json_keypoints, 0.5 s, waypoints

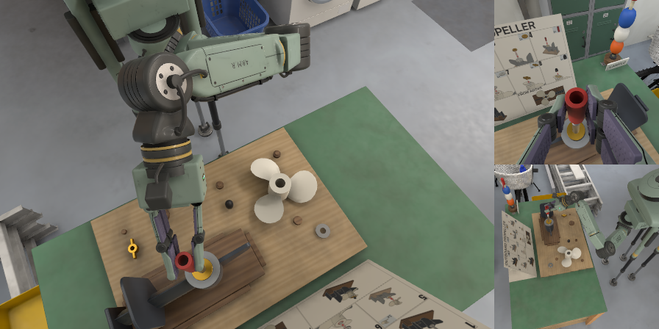R 771 -161 303, 70 -32 -64, -41 -91 0, 23. Base. Camera 863 -102 736, -37 20 -91, 51 86 -2
{"arm": {"points": [687.3, -122.4, 379.6, 780.2, -141.4, 303.0, 762.5, -180.2, 303.0]}, "base": [0.0, 0.0, 0.000]}

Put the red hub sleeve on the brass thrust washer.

{"arm": {"points": [687.4, -122.4, 329.7, 775.5, -151.7, 253.0, 767.2, -169.9, 253.0]}, "base": [0.0, 0.4, 0.000]}
